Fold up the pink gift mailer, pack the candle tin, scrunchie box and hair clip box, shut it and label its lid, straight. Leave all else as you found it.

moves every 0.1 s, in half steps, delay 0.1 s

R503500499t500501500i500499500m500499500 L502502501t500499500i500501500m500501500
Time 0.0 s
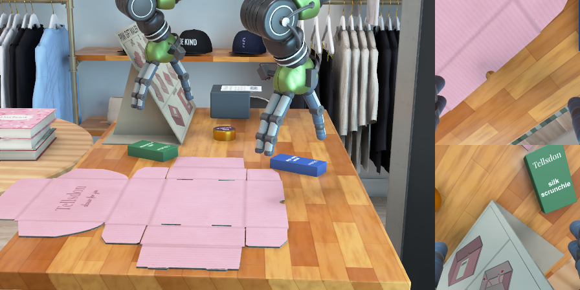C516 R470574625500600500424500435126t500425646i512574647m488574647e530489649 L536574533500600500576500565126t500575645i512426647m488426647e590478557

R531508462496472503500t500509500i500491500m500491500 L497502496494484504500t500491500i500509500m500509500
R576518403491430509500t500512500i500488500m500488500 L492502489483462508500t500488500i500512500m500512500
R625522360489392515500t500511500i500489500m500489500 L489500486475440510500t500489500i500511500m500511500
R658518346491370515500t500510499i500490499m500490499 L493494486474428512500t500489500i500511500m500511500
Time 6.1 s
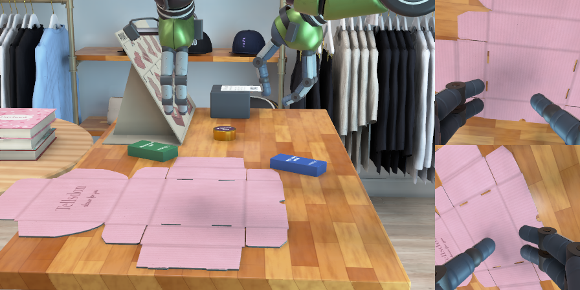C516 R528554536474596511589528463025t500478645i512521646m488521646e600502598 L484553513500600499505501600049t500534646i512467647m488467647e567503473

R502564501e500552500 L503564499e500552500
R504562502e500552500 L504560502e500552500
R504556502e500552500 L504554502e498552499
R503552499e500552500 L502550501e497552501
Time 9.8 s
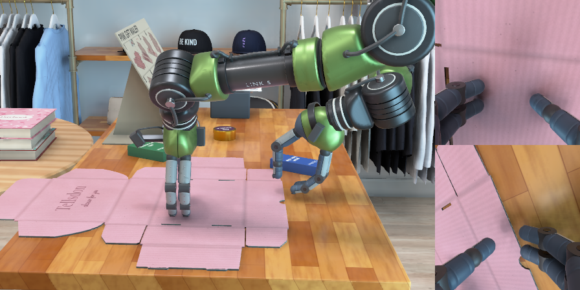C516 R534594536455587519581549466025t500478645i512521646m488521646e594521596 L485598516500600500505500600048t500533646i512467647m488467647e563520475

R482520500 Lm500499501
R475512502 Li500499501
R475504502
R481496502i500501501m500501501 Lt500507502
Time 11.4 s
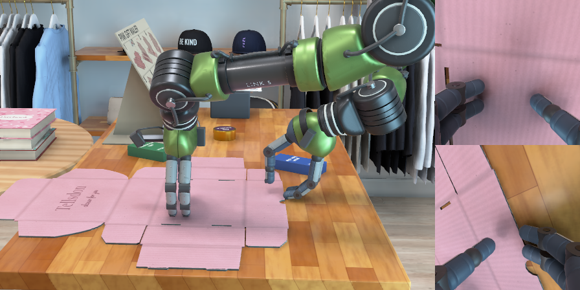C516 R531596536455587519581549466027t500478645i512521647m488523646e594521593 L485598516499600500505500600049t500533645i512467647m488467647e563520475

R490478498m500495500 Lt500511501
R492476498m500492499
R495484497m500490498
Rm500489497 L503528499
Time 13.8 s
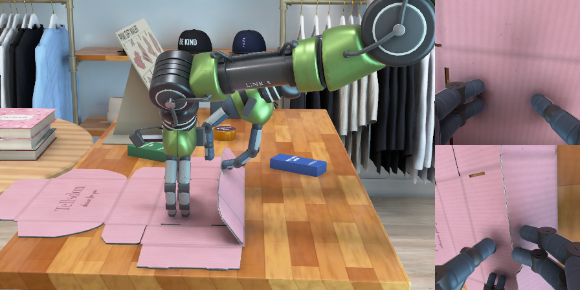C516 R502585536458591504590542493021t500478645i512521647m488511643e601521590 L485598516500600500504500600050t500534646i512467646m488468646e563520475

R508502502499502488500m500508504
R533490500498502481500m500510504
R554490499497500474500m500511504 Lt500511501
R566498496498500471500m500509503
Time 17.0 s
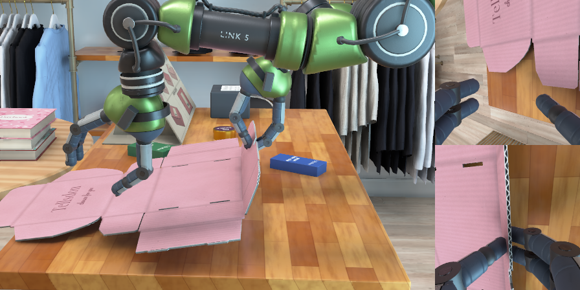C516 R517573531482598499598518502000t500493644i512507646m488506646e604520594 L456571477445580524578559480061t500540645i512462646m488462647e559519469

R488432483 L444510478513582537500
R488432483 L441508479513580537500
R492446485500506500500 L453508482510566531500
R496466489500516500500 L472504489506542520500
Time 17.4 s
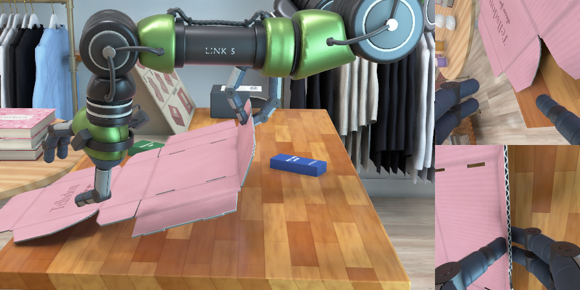C516 R514562528482598499598518502000t500493644i512507646m488506646e602520592 L446572474449565556548576455061t500540645i512462646m488462647e553517464

R500486496500518500500
R503496499500514500500
hold
hold
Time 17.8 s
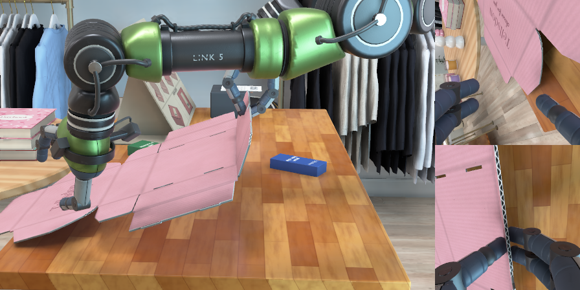C516 R514559527482598501598518494000t500493644i512506646m488507646e599521589 L443572473452561563537579451061t500540645i512462646m488462647e548515462

L502502501
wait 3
R504502502 L501502503
R505502503
hold
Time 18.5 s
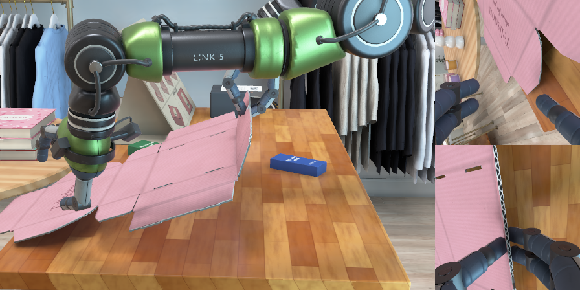C516 R514559527482598501598518493000t500493644i512506646m488507646e599521589 L443573473452561563537579451061t500540645i512462646m488462647e548515462

hold
hold
L500544509499498497500
L496584518499496497500
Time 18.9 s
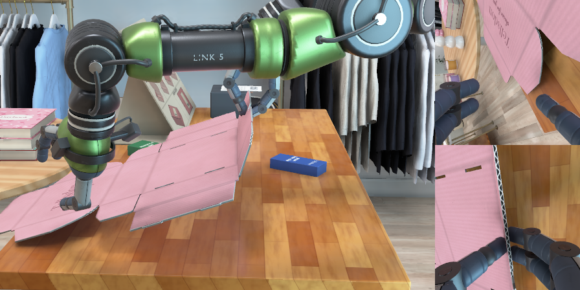C516 R514559527482598501598518493000t500493644i512506646m488507646e599521589 L443573473452561563537579451061t500540645i512462646m488462647e548515462

L495604535
R502502501 L493594548
L496562556500498500500
L499532559
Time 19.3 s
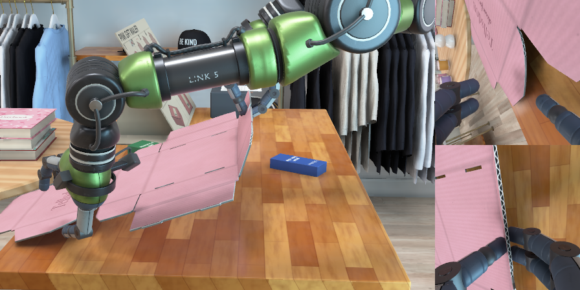C516 R514559527482598501598518493000t500493644i512506646m488507646e599521589 L442587478452562562539579452061t500540645i512462646m488462647e544513463

L502512561
R504504500 L504506557
R506524501 L503504541
R506546501 L503502521503500504500
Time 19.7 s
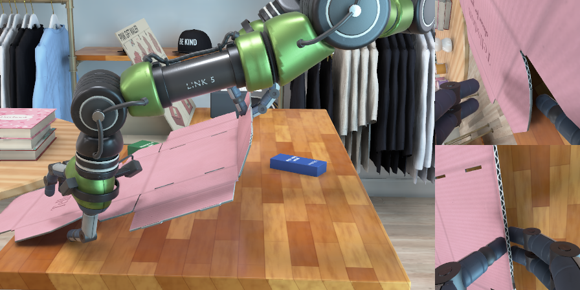C516 R514559527482598501598518493000t500493644i512506646m488507646e599521590 L442591488452562562539579452061t500540645i512462646m488462647e543513466

R506552501 L508498506513508524500
R506548501 L515494500526514548500
R507540499499498502500 L521492497536518565500
R507540499 L520488496538518569500
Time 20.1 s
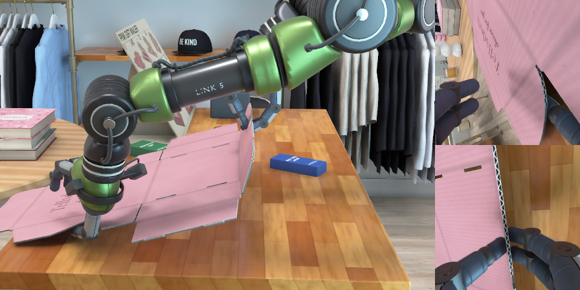C516 R515566527482598501598518493000t500493644i512506646m488507646e600521591 L443590491448552568528585456061t500539645i512462646m488462647e547515466

R507550499 L514488493527516557500t500499500
R506560501 L505488494515512538500
R506568501502498501500 L502492496505508522500
R508572502 L500494500501506512500
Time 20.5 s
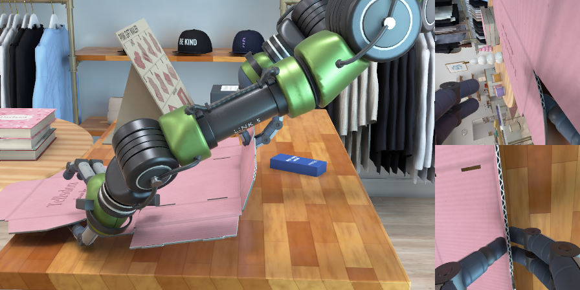C516 R516574527481598500598519494000t500493644i512506646m488507646e600521591 L445587490443521580494595470061t500540645i512462646m488462647e551516463

R511572501 L502496501t500498500
R511568501
R509548500499500502500 Lt500498500
R504526500
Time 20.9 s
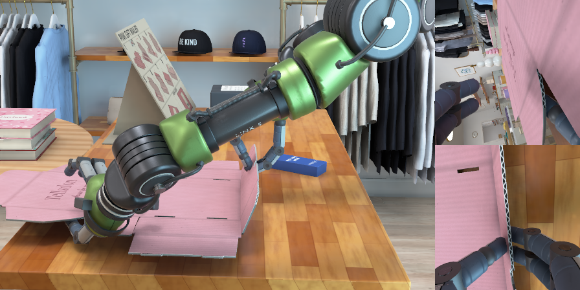C516 R517585527481598501598519495000t500493644i512507646m488507646e600521591 L445586490445518581489595471061t500540645i512462646m488462647e551516463

hold
Rt500520489i500480490
hold
hold
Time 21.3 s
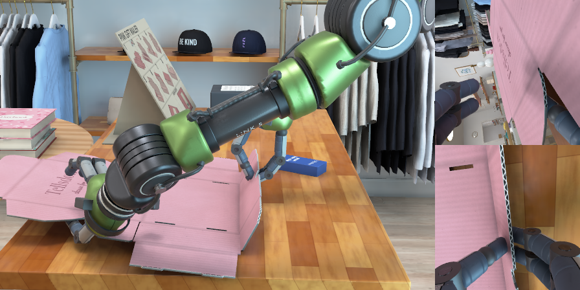C516 R518588527480598501598520495000t500493644i512507646m488507646e599521591 L445586490445518581489595471060t500539646i512462646m488462647e551516463

Rt500510495i500490495m500491496
R502500501t500501500i500499500m500499500
Rt500499500i500501500m500501500
R504494502t500497500i500503500m500503500
R513476501t500497499i500503499m500503499
R522456499t500491500i500509500m500508500
R531438499501500498500t500488501i500512500m500511500
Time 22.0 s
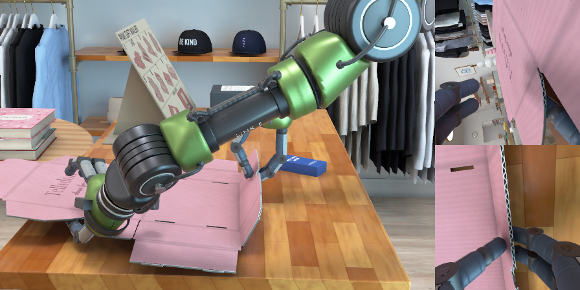C516 R518587527480598501598520495003t500490644i512510647m488510646e600521592 L445586490445518581489595471060t500539646i512462646m488462647e551516463

R529430498502500501500t500490501i500510500
R502432496502500514500
R469440495502500529500i500502500
R438452491502500543500
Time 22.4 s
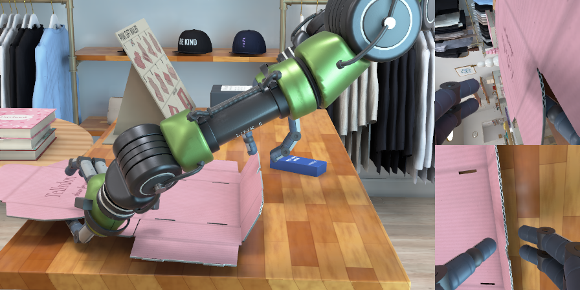C516 R522576527479598501598521495024t500479645i512520646m488520646e601520595 L445586490445518581489595471060t500539646i512462646m488462647e551516463

R417466490502500547500
R402490492503500537500
R400516497
R418552501
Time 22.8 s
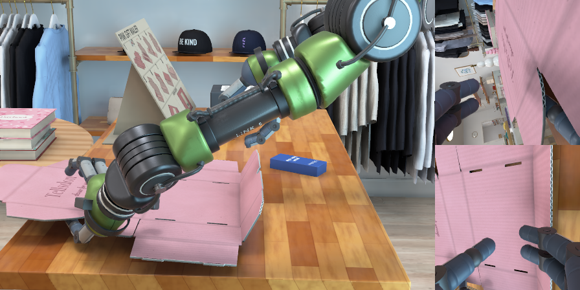C516 R509569526456590503590544495026t500478645i512521646m488521646e599521593 L445586491445518581489595471060t500539646i512462646m488462647e551516463

R444584502
R474614503
R495628502
R504610502
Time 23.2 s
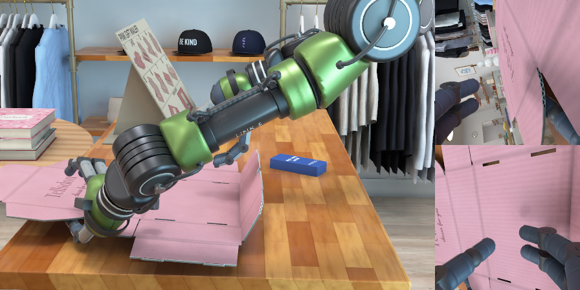C516 R497581525454589503588546496026t500478645i512521646m488521646e595522585 L445586490445518581489595471060t500539646i512462646m488462647e551516463

R506582501
R504552500
R504534502 Lt500499500
R502522501i500502501m500502501 Lt500499500
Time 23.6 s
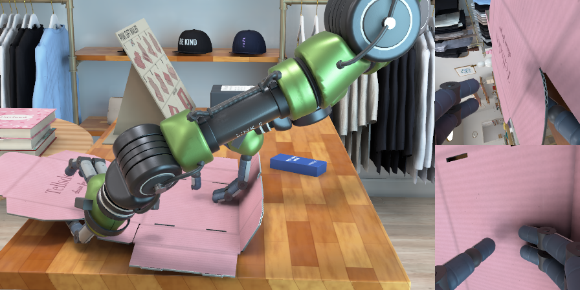C516 R497596526453588503588547496024t500478645i512519646m488519645e592522582 L445586490445518581489595471061t500539646i512462646m488462647e551516463

R499518502i500504502m500504502
Ri500506503m500506503
Ri500508504m500507504
Ri500509503m500509504 Lt500496499
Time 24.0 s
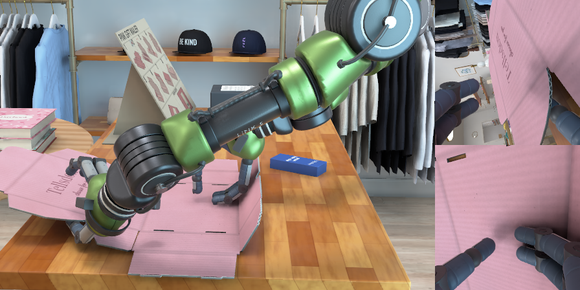C516 R498597525454589503588546496021t500478645i512516644m488516644e592522582 L445586491445518581489595471062t500541646i512462646m488462647e551516463

Ri500510504m500510504
Ri500511504m500511504
Ri500512504 L502492501495508511500t500495500
Ri500513504m500512504 L505476503488524525500
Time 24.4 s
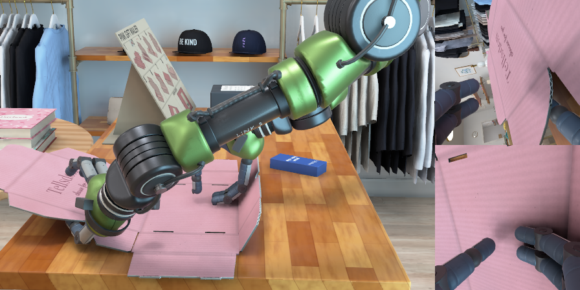C516 R498597525454589503589546496021t500478645i512516645m488517645e592522582 L445586491445518581489595471062t500541645i512462646m488462647e551516463

Ri500513504m500513504 L514458502481538542500t500495500
Ri500514504m500514504 L522446499474548550500t500494500
Ri500515504m500515505 L536440499465548552500
Ri500516504m500515505 L549432499455546549500
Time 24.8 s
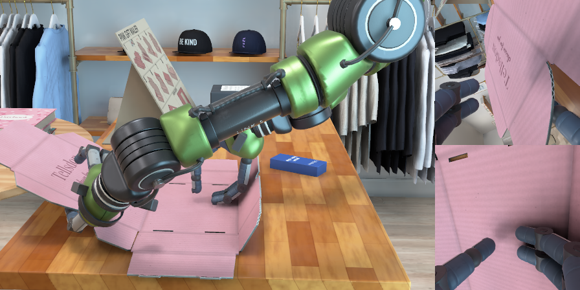C516 R497596525454589503589546496022t500478645i512517645m488517645e592522582 L448580491456517588466588467062t500540645i512462646m488462647e553517462

Rm500516505 L566428500446542545500
Ri500516504 L582432499441540545500
Ri500517504m500516504 L597444497446536541500
Rm500517504 L605456494454532536500
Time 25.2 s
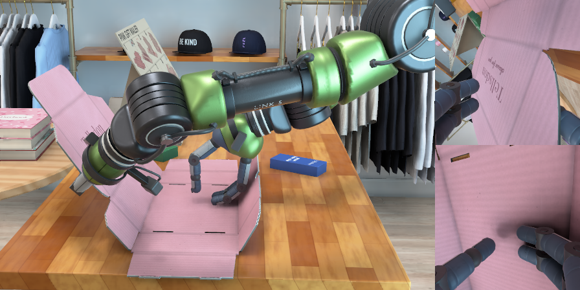C516 R497596525454589503588546496023t500478645i512518646m488518646e592522582 L458570491473534590435563457059t500538646i512462646m488462647e566520465

Ri500517504 L608470491466526526500
Ri500518504m500518504 L608484491476522518500
L605498492485518513500t500498499
Ri500519503m500519504 L600510494490516511500
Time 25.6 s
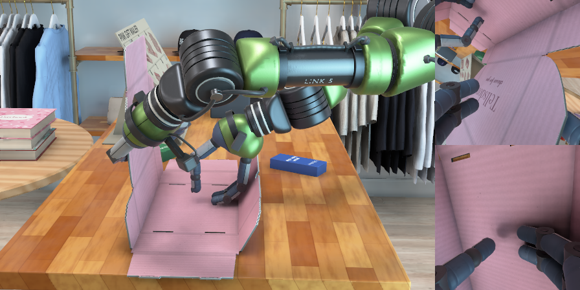C516 R497596525453588503588547496023t500478645i512519646m488519646e592522582 L476564490480551584419539457059t500538646i512462646m488462647e585522468

L591520494491514509500
Ri500520503m500519504 L580526495492512507500t500499500
Rm500519504 L569530495493512506500
R504518502500500500500i500520504m500520504 L557530496494510504500
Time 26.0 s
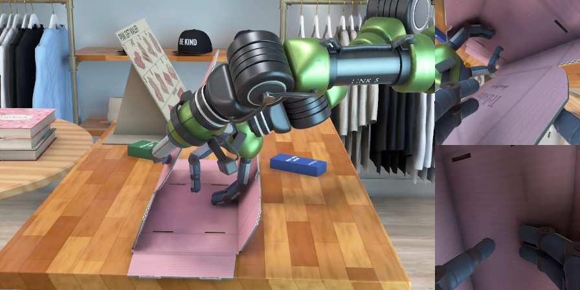C516 R497596525453588503588547496024t500478645i512519646m488519646e592522581 L491566489484555582413532462059t500538645i512462646m488462647e598521472

L542526495496508503500t500499500
Ri500520504 L528520497496506503500
Rm500520504 L498504499500500500500t500499500
L459482503505492494500
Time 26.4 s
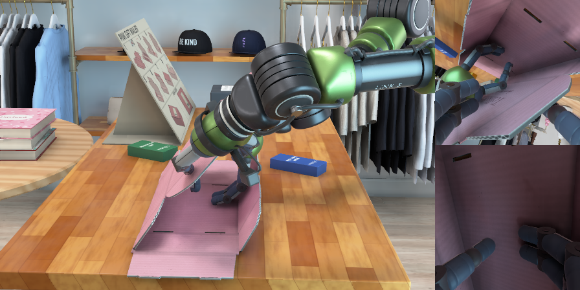C516 R497596525453588502588547496024t500478645i512520646m488520646e592522582 L499570488487557581411529466060t500539645i512462646m488462647e603520475

Ri500521504m500521504 L416466505511486490500
L384462508514482489500
Rm500521504 L365476510515480487500
L360494512515478487500
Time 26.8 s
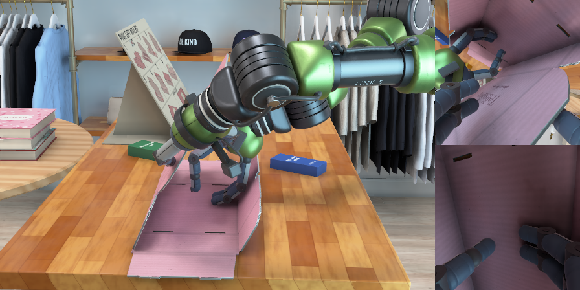C516 R497596525453588502588547496025t500478645i512520647m488520647e592522581 L489566489484553583414534462059t500538645i512462646m488462647e595522471

Rm500521504 L360514512525474479500t500501500
Ri500521503 L365534510542466467500
L391536506547468465500
Rm500522503 L433526502533476476500
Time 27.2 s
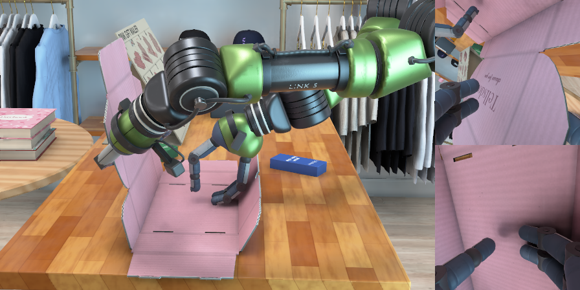C516 R497596525453588502588547496025t500478645i512520647m488520647e592522582 L465566491478543587425549457060t500538645i512462646m488462647e574522466

Ri500521503
hold
hold
hold
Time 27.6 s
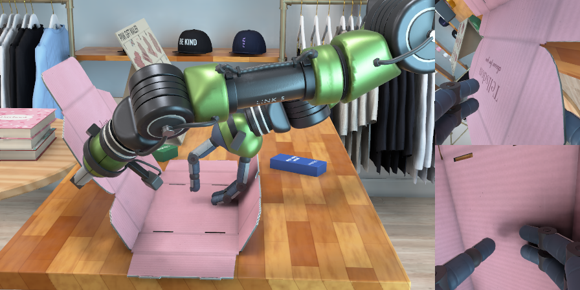C516 R497596525453588503588547496026t500478645i512521647m488521647e592522582 L457569491473533591435563458060t500539645i512462646m488462647e565520465

hold
hold
L501504498
hold
L501504498
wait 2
L490510456507496494500t500495500i500505500m500505500
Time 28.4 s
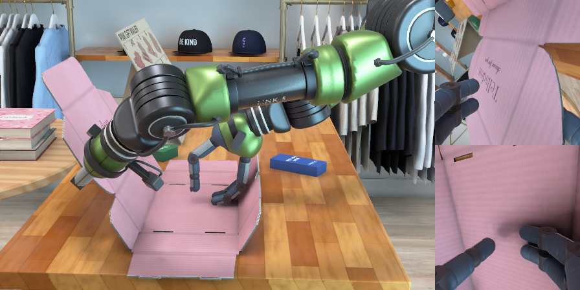C516 R497596525453588503588547496026t500478645i512521647m488521646e592522582 L457569491473533590435563458060t500539645i512462646m488462647e565520465

L479518413513492491500
L471526387518490486500t500495500i500505500m500505500
L471532392515490483500t500495500i500505500m500505500
L474536413494490471500t500496500i500505500m500505500
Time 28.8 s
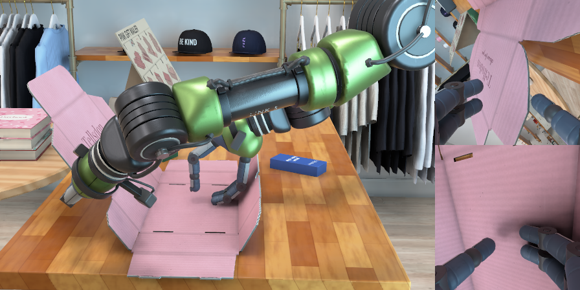C516 R497596525453588503588547496026t500478645i512521647m488521646e592522581 L453572478471528591441570460051t500534645i512466647m488466647e560519461

L480538435470490460500t500494499m500505499
L482540454453490449500t500498500m500503500
Rm500522504 L483542466446490446500t500493499i500506499m500506499
L481542474444490445500t500501500i500501500m500500501
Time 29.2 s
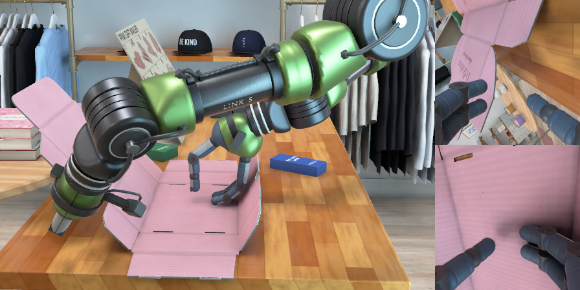C516 R497596525453588503588547496026t500478645i512521646m488521646e592522582 L450579467474547584460574446042t500529645i512470647m488471646e550515456

L482544481442492444500m500499500
L486548487442492444500t500503501
L490548498443492447500
L503548521448490465500
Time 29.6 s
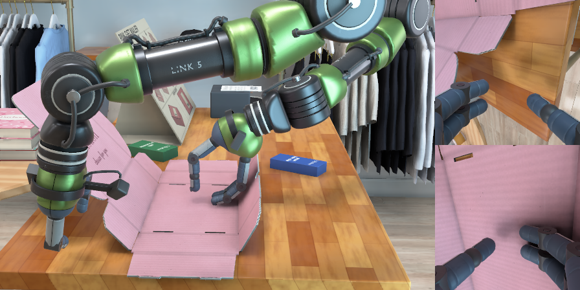C516 R497596525453588503588547496026t500478645i512521647m488521647e592522582 L448587463491577563486562423041t500530645i512472647m488471646e538510458

L521546545455490483500
Ri500520504 L554536550469496490500
L579522539485502491500
L587510512495506487500
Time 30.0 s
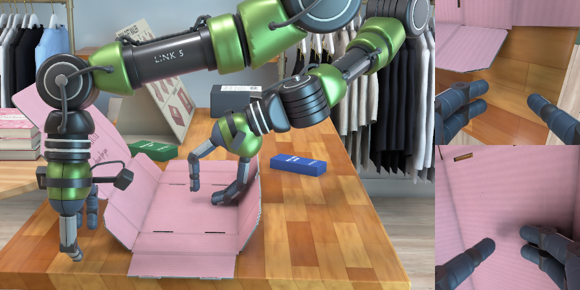C516 R497596525453588502588547496026t500478645i512521647m488521647e592522582 L453594469499590543497543410042t500530646i512472647m488471646e534508465

L585504493499508484500
L581496492500510482500i500499500
L580488504500510480500
L577482525500510480500i500499500
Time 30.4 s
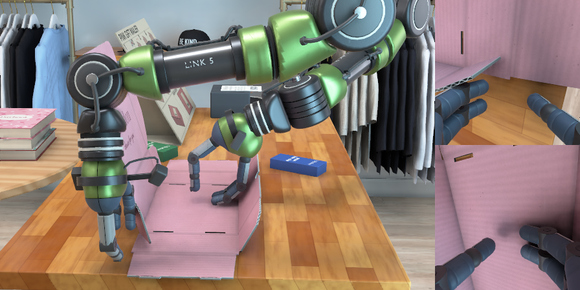C516 R497596525453588503588547496026t500478645i512521647m488521647e592522582 L467594469509590542497542409042t500530646i512472646m488471646e544513466

L572480545500508482500
L558482560500506487500
L545488570500504491500i500498500
L529494571501504494500
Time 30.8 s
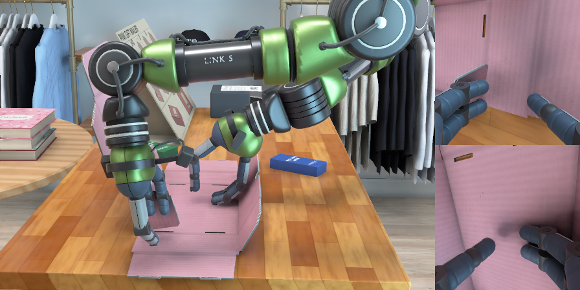C516 R497596525453588503588547496026t500478645i512521647m488521647e592522582 L478590476519589541497542409042t500530646i512472646m488471646e552517468

L514500569
L502502563500500500500i500500501
L499502550501498503500i500501500
L518490513501496507500
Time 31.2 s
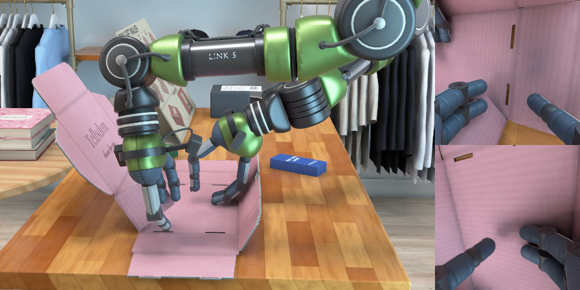C516 R497596525453588503588547496026t500478645i512521647m488521647e592522582 L481590488521589540496542409042t500530646i512470647m488471646e554517471

L548476472499496511500
L577462439486494516500m500499501
L596450423471496520500
L609450427463504522500
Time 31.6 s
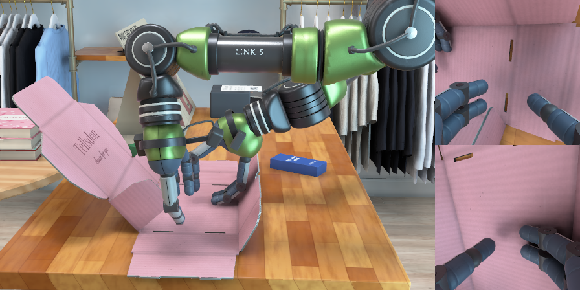C516 R497596525453588503588547496026t500478645i512521647m488521647e592522582 L489585483514592537496538408042t500530646i512471647m488471647e564520470

L618454436460512523500m500501500
Rm500521503 L627466451465520519500
L630478464470522512500
L625500473477518507500
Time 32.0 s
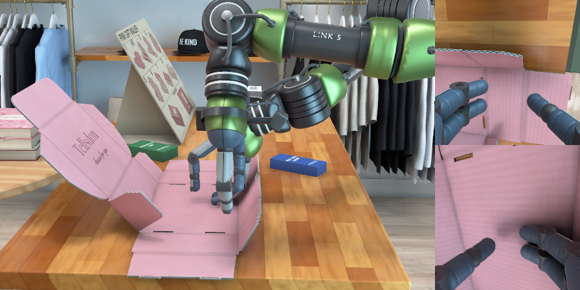C516 R497596525453588502588547496026t500478645i512521647m488521647e592522581 L508578473504599516486517402042t500530646i512471647m488471647e590522467

Ri500519503 L615520481483514503500
L586550485
L553570490
L516572494
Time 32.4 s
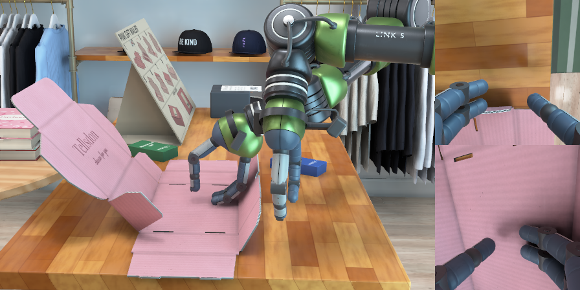C516 R497596525453588503588547496026t500478645i512521647m488521647e592522581 L526582470502600507479507403042t500530646i512471647m488471647e610518461

L486560498
L460538501
L442522502
Ri500520503 L432510495
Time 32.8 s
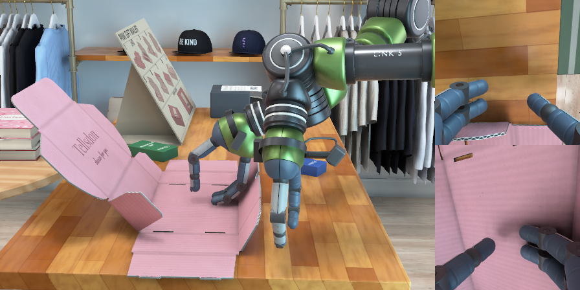C516 R497596525453588503588547496026t500478645i512521647m488521647e592522581 L524591469502600507478507403042t500530646i512471647m488471647e609519462

L425504489
L421498494507496499500
L420492507514492498500
L423488523522488495500
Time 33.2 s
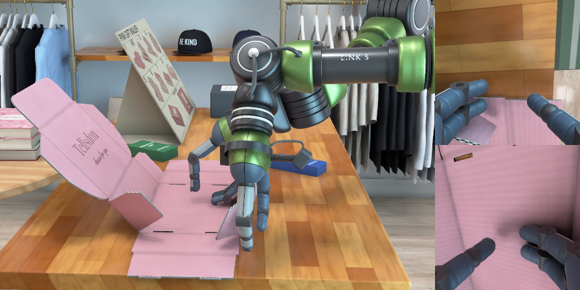C516 R497596525453588503588547496026t500478645i512521647m488521647e592522581 L511591468503600509479509403042t500530646i512471647m488471647e599521466

L431486538527488495500m500500499
L446490554529488496500
L465496565529488496500
L483502569528488497500
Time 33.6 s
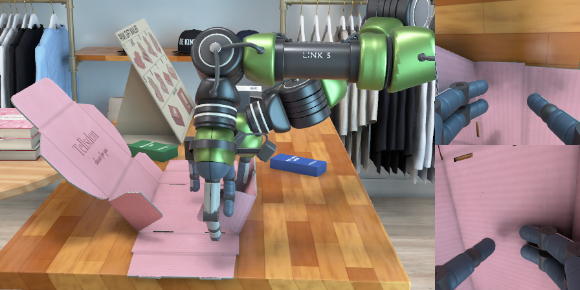C516 R497596525453588503588547496026t500478645i512521647m488521647e592522581 L500589475504597524486524404041t500530646i512471647m488472646e586522468

L498506565526488497500m500498500
L510508560521488499500
Rm500522504 L512506550516488499500m500499501
L494500526512490499500
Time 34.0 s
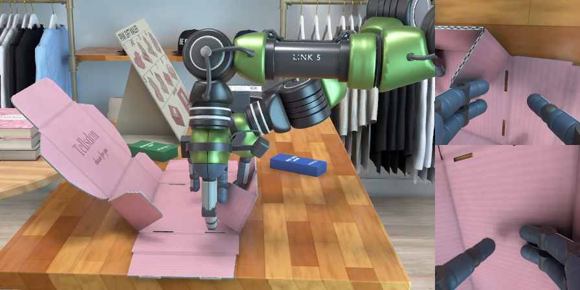C516 R497596525453588503588547496026t500478645i512521647m488521646e592522581 L500589486503593537494537407042t500530646i512472646m488471646e583522468

L469490505509494500500
L448482507504498500500i500498501m500501500
L444480520500500500500
L458484524
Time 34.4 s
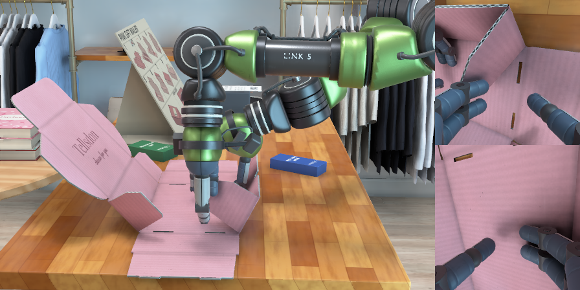C516 R497596525453588502588547496026t500478645i512521647m488521647e592522581 L495587489502591542497542409042t500530646i512471647m488471647e580522469

Li500499500
hold
Li500501500
hold
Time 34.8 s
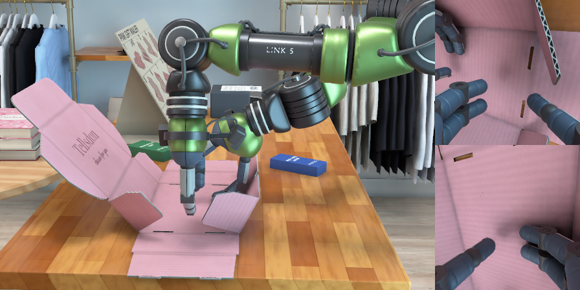C516 R497596525453588502588547496026t500478645i512521647m488521647e592522582 L491585492502591541496541409042t500530646i512470647m488471647e575522470

Li500501500
R505510503
R501466503i500519504
R495420506499502497500 L501504503
R487392518497508496500m500516502 L501504516498500499500
